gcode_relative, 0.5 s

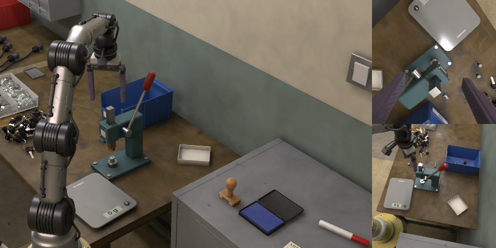R 474 -42 318, 0 0 -100, 0 100 0, 80. Camera -973 -364 1186, 84 5 -55, 8 -100 3

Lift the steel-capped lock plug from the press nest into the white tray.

G91 G1 X-9.0 Y10.6 Z-16.9 A-2.0 B-2.1 C6.2 S80.0
